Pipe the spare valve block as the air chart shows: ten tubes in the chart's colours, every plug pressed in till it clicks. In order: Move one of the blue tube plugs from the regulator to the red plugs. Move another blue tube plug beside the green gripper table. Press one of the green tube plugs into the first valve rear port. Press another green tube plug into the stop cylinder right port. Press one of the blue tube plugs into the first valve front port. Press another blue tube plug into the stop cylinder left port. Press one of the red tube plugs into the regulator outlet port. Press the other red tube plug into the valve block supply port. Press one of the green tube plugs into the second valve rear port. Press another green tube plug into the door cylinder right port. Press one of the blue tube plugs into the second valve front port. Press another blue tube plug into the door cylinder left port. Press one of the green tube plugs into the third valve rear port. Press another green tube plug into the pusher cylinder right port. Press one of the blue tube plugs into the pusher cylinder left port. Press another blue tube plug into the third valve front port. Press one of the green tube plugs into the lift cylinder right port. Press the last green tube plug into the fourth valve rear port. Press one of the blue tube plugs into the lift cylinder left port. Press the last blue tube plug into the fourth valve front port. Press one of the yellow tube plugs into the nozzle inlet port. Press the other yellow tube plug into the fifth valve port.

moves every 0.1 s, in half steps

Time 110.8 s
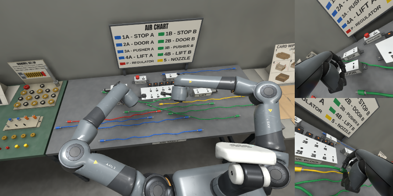C550 R545687405511599511541486590000t513536607i525556610m506546563r486543556e613622355 L455687402484598515552521417000t515459605i524449608m506456568r487459560e435629296

R500500506 L494500506500498500500t505482489i499517487m500500497r500499497
R502498506 L494500504t503490494i499510493m500500497
R502498504 L496496502500498500500t502508505i501493505m500500497r500499498
L496496502t501511507i501490507m500499500r500499500
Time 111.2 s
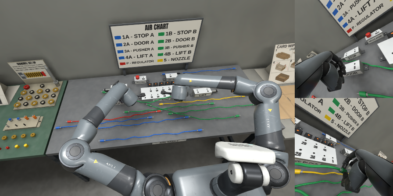C550 R545687406511599511541485590000t513536607i525556610m506546563r486543556e614622355 L454687402484598514553521418000t513453602i524454605m506456564r486457557e435629296

L496496502502498500500t501509505m500500504r500501503
L496498502m500500506r500502505
L498500504t501501500i500499499
Lt502490495i499510493m500500502
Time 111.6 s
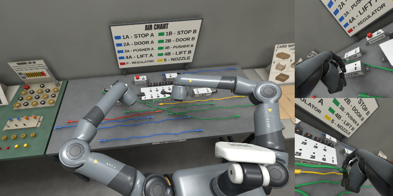C550 R545687406511599511541485590000t513536607i525556610m506546563r486543556e614622355 L453687403484598515554521418000t514460606i524448608m506456569r487459562e435629296

L500500500t505481488i499517486m500500499r500499499
R502500500 Lt505480487i499518486m500500497r500500497
Lt504487493i499511492r500500497
Lt502504503i500497503m500500497r500499497
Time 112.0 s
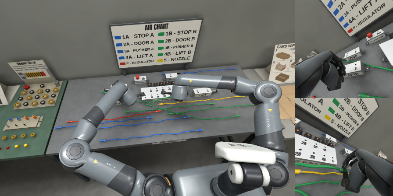C550 R546687406511599511541485590000t513536607i525556610m506546563r486543556e614622355 L453687403484598515554521418000t513449600i524458602m506456567r487459559e435629297

Lt501512507i501488508
Li501489507m500500502r500500502
Lt501509504m500501505r500501505
Lt501505502i500496501m500501505
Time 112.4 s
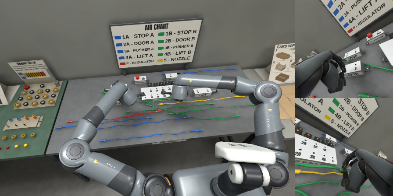C550 R546687406511599511541485590000t513536607i525556610m506546563r486543556e614622355 L453687403484598515554522418000t514460606i524447609m506456569r487459561e435629296

L502500502t502496498i500505497m500500503 B501500505
Lt503486493i499514491m500499500r500500499 B503500519
R498500502 L498500500t505479487i498519485m500500497r500500497 B506500538
Lt505482489i499516487m500500497 B509500553
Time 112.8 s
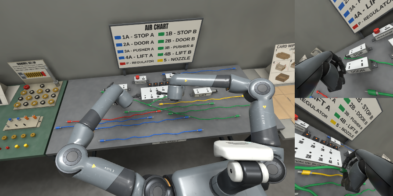C550 R535687407509599512535485593000t513536607i525556610m506546563r486543556e609622359 L443686397482597514559522422000t513451601i524456604m506456569r487459561e433629292

R492500499 L492502497t504490494i499510493m500500497r500500497 B510501557
Lt501512507i501489508m500500497 B509500550
Li501488508m500500501r500500501 B506500534
R506498498 L506496500t501511506m500500504r500500504 B503500513
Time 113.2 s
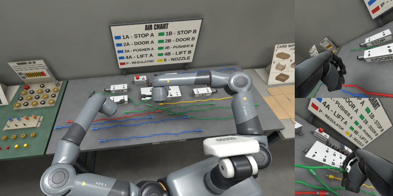C550 R514687406509599513522485596000t513536606i525556610m506546563r486543556e593622369 L424687384481598511569521431000t513454604i524452607m506456567r487459560e429629277

R508498501 L508496503t501508503m500500506r500501506 B509500501
Lt501502500i500499500m500500503r500500503 B524500497
R500504506500500500500 Lt502490495i499509494 B538500498
Lt504482489i499517487m500500498r500499498 B545500499
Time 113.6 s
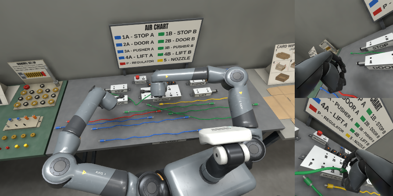C550 R512687417508599514523485596000t513536606i525556610m506546563r486543556e590622378 L422686396481597512569522431000t514457605i524450607m506456571r487459563e426629285

Lt505479486i499519484m500500497r500500497 B544500499
Lt504486492i499513490m500500497r500500497 B534500500
Lt501508505i500493505m500500497r500500497 B518500500
Lt501512507i501487509r500499498
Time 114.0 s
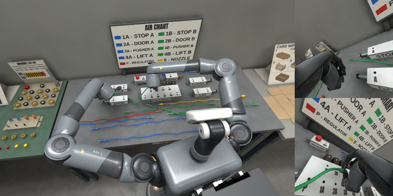C550 R508687429509599513523485596000t513536606i525556610m506546563r486543556e585622391 L418687409481598511569521430000t513451602i524456604m506456568r487459560e422629299

Lm500501501r500500502
Lt501509504m500500504r500501504
Lt500504502i500497501r500501504
Lt501494497i499506496
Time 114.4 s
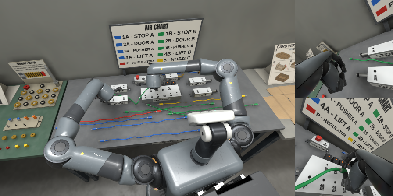C550 R508687428508599513523485596000t513536606i525556610m506546563r486543556e585622391 L418687407481598511569521431000t514460606i524447609m506456571r487460563e422629299

Lt504484491i499515489m500500499r500499499
Lt506479486i499520484m500500497r500500497
Lt505485490i499514489r500500497
Lt502499500i500501500m500500497r500500497
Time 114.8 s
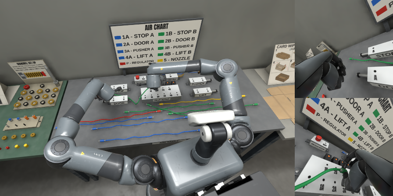C550 R508687428508599514523485596000t513536606i525556610m506546563r486543556e585622391 L418686407481598512569522431000t513449600i524459601m506456568r487459561e422629299

Lt501512507i501488509m500500497
Lt500512507i501488508m500500501r500500501
Lt500510505m500500504r500500504
Lm500501506r500501505
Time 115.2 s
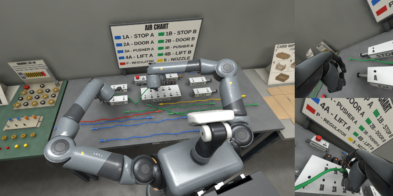C550 R508687428508599513523485596000t513536606i525556610m506546563r486543556e585622391 L418687407481598512569522431000t513459606i524447610m506456570r487459562e422629299

Lt502498499i500503498m500500503r500500503
Lt504487493i499512491m500500499r500500499
Lt506479487i499519485m500500497r500500497
Lt505481487i499517486m500500497r500500497
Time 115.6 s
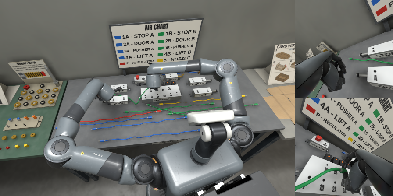C550 R508687428508599513523485596000t513536606i525556610m506546563r486543556e585622391 L418687407481598512569521431000t513452602i524454605m506456570r487459562e422629299

Lt504488493i499511492m500500497r500500497
Lt501511506i501490507m500500497r500500497
Lm500500499r500499500
Lt501511506i501489507m500500503r500500503
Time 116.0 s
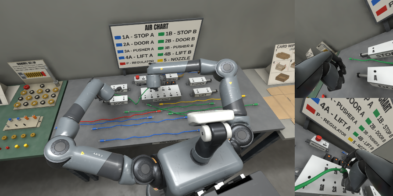C550 R508687428508599513523485596000t513536606i525556610m506546563r486543556e585622391 L418687407481598512569522431000t513453603i524453606m506456567r487459560e422629299

Lt500509504m500500505r500500505
Lt500505502i500496501m500500505
Lt501497498i500504497m500500502r500500501
Lt504487493i499513491m500500499r500500499
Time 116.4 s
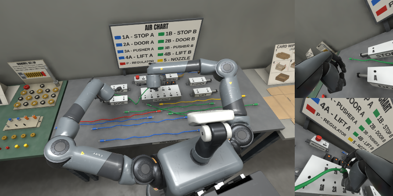C550 R508687428508599513523485596000t513536606i525556610m506546563r486543556e585622391 L418687407481598512569522431000t514458605i524449608m506456572r487459564e422629299

Lt506479487i499519485m500500497r500500497
Lm500500497
Lt504489493i499510492m500500497r500500497
Lt501512507i501489508m500500497r500500497
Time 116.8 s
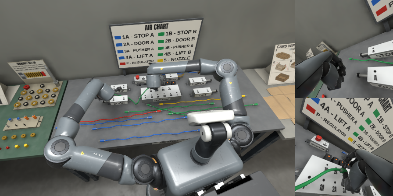C550 R508687428508599513523485596000t513536606i525556610m506546563r486543556e585622391 L418687407481598512569522431000t513449600i524458601m506456568r487459560e422629299

Lm500500499r500499500
Lt501511506m500501503r500500503
Lt500509504i500492504m500501505r500500505
Lt500503501i500498500
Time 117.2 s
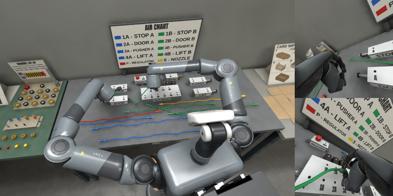C550 R508687428508599513523485596000t513536606i525556610m506546563r486543556e585622391 L418687407481598512569522431000t514460607i524447610m506457571r487459563e422629299

Lt502492495i499508494m500500501r500500501
Lt505482489i499516487m500499498r500500498
Lt506479486i499519484m500500497r500500497
Lt504486491i499513490m500500497
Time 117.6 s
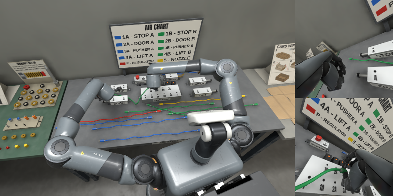C550 R508687428508599513523485596000t513536606i525556610m506546563r486543556e585622391 L418687407481598512569521431000t513449600i524458601m506456569r487459562e422629299

Lt502503503i500497503m500500497r500500497
Lt501512507i501487509m500500497
Lt500511506m500500501r500500501
Lt500510504m500500504r500500504
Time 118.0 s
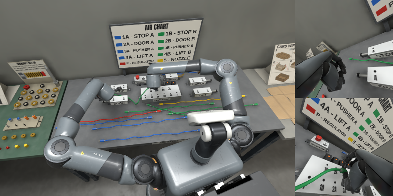C550 R508687428508599513523485596000t513536606i525556610m506546563r486543556e585622391 L418687407481598512569522431000t513454604i524452607m506456567r487459560e422629299

Lt500505502i500496502m500500505
Lt502497499i500504498m500500502r500500502
Lt504487493i499513491m500500499r500500499
Lt506480487i499519485m500500497r500500497
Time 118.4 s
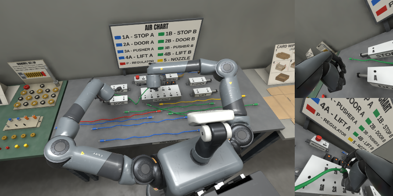C550 R508687428508599513523485596000t513536606i525556610m506546563r486543556e585622391 L418687407481598512569522431000t514455604i524451607m506456570r487459563e422629299

Lt505482488m500500497
Lt504489494i499510493m500500497r500500497
Lt501511507i501489508m500500497r500500497
Rt506511495 Li501487509m500500501r500500501
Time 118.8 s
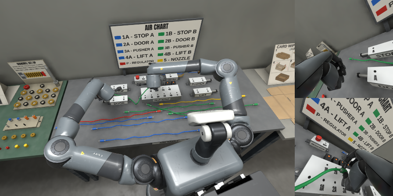C550 R508687428508599513523485596000t513536606i525556610m506546563r486543556e585622391 L418687407481598512569522431000t513451602i524455605m506456567r487459559e422629299

Lt501511506m500500504r500500504
Lt500509504m500500506r500500506
Lt500504501i500498500
Lt502492495i499508494m500500501r500500501
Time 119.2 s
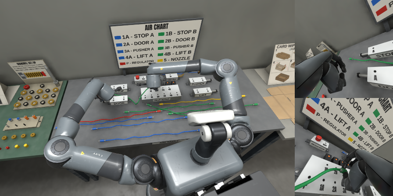C550 R508687428508599513523485596000t513536606i525556610m506546563r486543556e585622391 L418687407481598512569522431000t513460606i524447609m506456572r487459565e422629299

Lt505482489i499517487m500500497r500500498
Lt506479486i499519484r500500497
Lt504486491i499513490m500500497r500500497
Lt501508505i500493505m500500497r500500497
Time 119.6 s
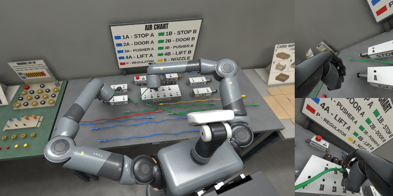C550 R508687428508599513523485596000t513536606i525556610m506546563r486543556e585622391 L418687407481598512569522431000t513449600i524459601m506455569r487459561e422629299

Lt501512507i501487509r500499498
Lt500511506m500501501r500500501
Lm500501504r500500504
Lt501503501i500498500m500500504
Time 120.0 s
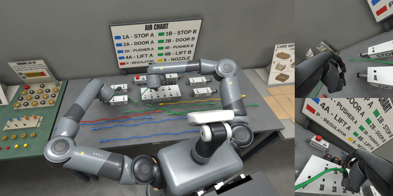C550 R508687428508599513523485596000t513536606i525556610m506546563r486543556e585622391 L418687407481598512569522431000t513460606i524447609m506457570r487459563e422629299

Lt502492496i499508495m500500502r500500501
Lt505483490i499517488m500499499r500500498
Lt506479486i499519484m500500497r500500497
Lt504486491i499513490r500500497
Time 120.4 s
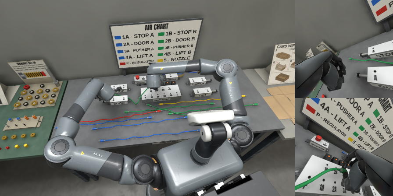C550 R508687428508599513523485596000t513536606i525556610m506546563r486543556e585622391 L418687407481598512569521431000t514449600i524458601m506456569r487459561e422629299

Lt501509506i501491506m500500497r500500497
Lt500512507r500499498
Lm500500502r500500502
Lm500500505r500501505
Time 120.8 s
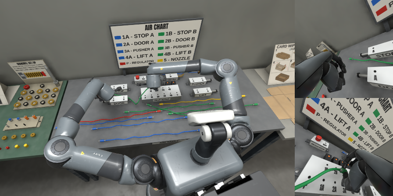C550 R508687428508599513523485596000t513536606i525556610m506546563r486543556e585622391 L418687407481598512569522431000t513458606i524448609m506456568r487459560e422629299

Lt501502501i500499500m500500504r500501504
Lt502492495i499508494m500500501
Lt505483489i499516487m500500498r500499498
Lt506479486i499519484m500500497r500500497
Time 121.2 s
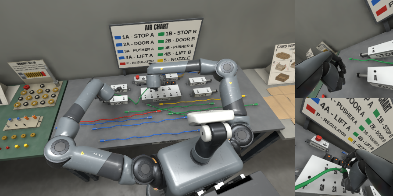C550 R508687428508599513523485596000t513536606i525556610m506546563r486543556e585622391 L418687407481598512569522431000t513454603i524452605m506456570r487459562e422629299

Lt504485491i499513490m500500497r500500497
Lt502503503i500497503m500500497r500500497
Lt500512507i501488509m500500497r500499498
Lm500501501r500500502
